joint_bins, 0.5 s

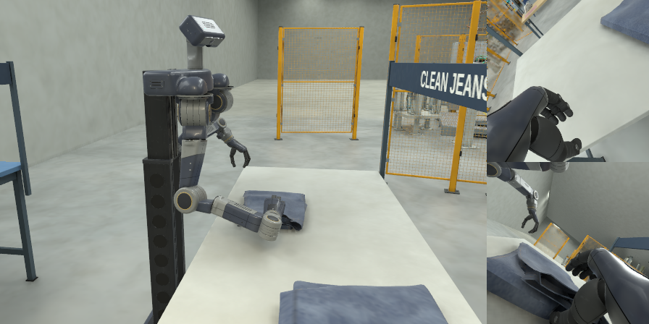R joints 81 10 -67 71 92 -105 -106, 339 -105 46, 0 76 -65, 0 65 76, 71, tips 15 4 125, 21 90 125, 4 90 125, -12 90 121, -28 92 108. L joints -9 -40 87 108 75 -86 -63, 128 466 88, 0 -1 -100, -100 0 0, 37, tips 15 -21 124, 21 -73 126, 4 -73 126, -12 -73 122, -28 -75 109. Torso joints 626. Base. Camera 444 -1530 616, -14 96 -25, 99 15 0

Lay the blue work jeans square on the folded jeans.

128 120 127 133 122 132 129 193 128 127 128 128 128 128 128 128 128 128 128 128 128 128 128 128 128 128 128 128 128 128 99 128 128 128 128 128 128 128 128 128 128 128 128 128 128 128 128 128 128 128
